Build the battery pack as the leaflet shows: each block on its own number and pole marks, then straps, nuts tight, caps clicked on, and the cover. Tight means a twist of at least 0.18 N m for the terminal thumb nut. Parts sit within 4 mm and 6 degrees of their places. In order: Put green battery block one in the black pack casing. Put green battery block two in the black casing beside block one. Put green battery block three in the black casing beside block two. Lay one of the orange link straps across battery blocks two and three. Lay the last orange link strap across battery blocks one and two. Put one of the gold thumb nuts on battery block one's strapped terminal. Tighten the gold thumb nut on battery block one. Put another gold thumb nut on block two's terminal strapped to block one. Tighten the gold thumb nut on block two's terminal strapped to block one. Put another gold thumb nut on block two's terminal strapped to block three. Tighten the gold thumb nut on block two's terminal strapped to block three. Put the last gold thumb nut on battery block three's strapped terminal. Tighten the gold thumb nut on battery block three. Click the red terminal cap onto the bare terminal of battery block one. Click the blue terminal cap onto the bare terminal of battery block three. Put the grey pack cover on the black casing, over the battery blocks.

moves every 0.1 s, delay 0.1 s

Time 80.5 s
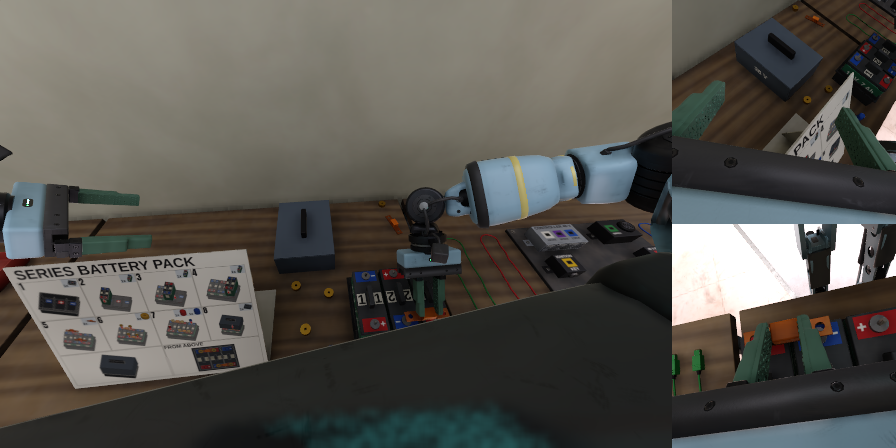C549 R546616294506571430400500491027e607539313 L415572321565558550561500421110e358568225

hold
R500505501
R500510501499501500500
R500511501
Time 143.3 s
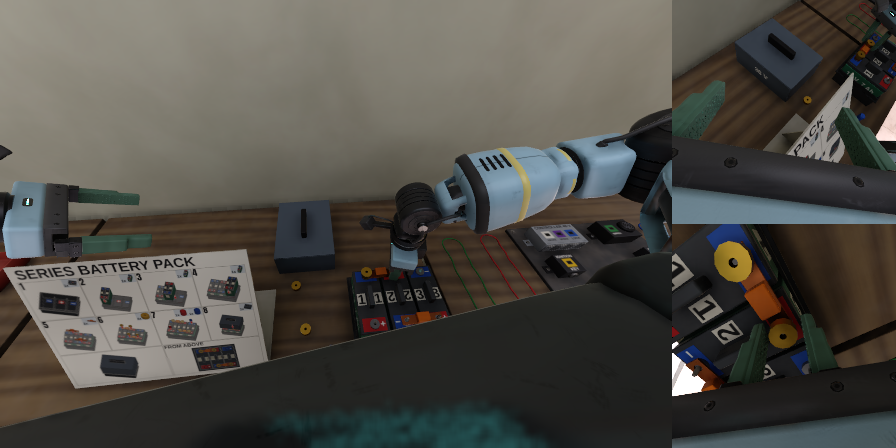C549 R534625324500600500520500598034e603537315 L415572321565558550561500421110e358568225

R500500500500446500500e497494501
R500500500500446499500
R500499500500453499483
R500500500500491500500
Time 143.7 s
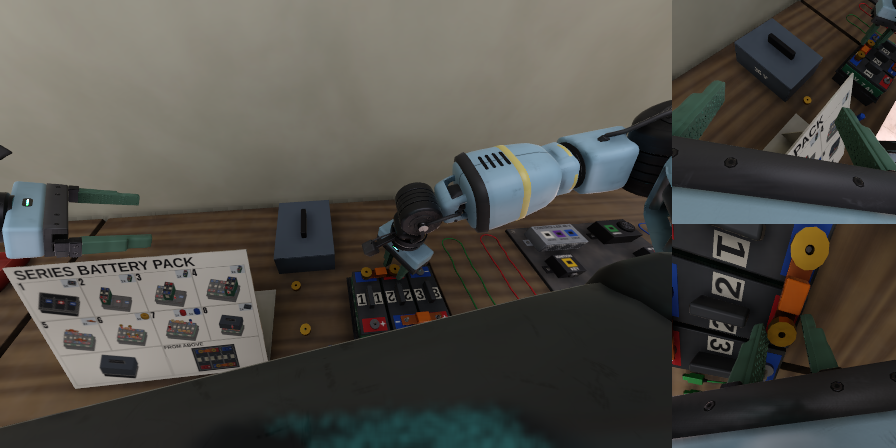C549 R534625324500600500435500576034e602535315 L415572321565558550561500421110e358568225

R500500499500532501500e501501499
R498500501501551501500
R498500501500550501500
R498500501500532501500
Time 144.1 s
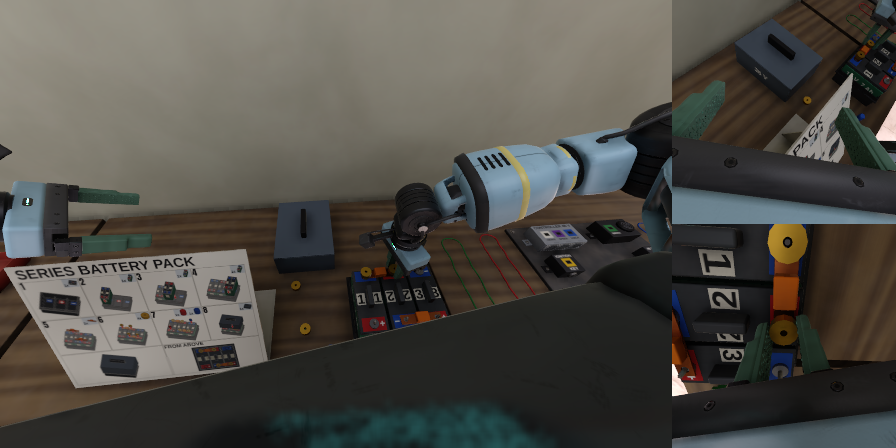C549 R534625324501600499473501596025e602536315 L415572321565558550561500421110e357568225

R498500501501512501500
hold
hold
R499500501501508501500
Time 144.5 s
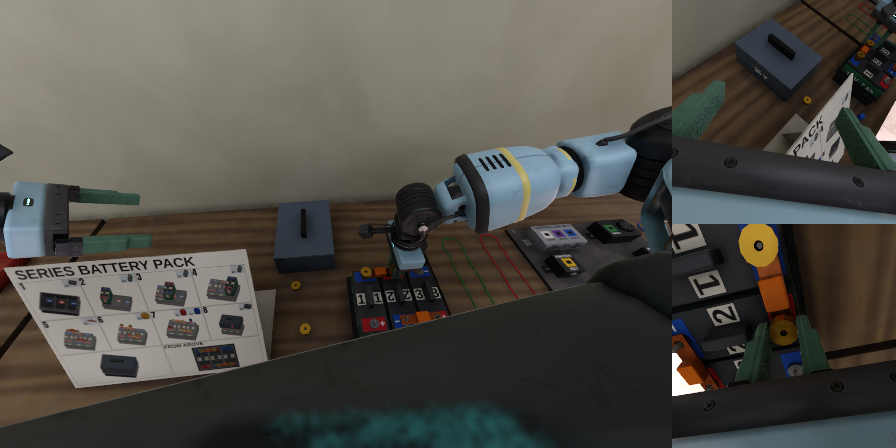C549 R534625324501600499491501600025e603537315 L415572321565558550561500421110e357568225

R499500501501517501500e501499500
R499500501501525501500
R499500501501533501500
R499500501501543501500
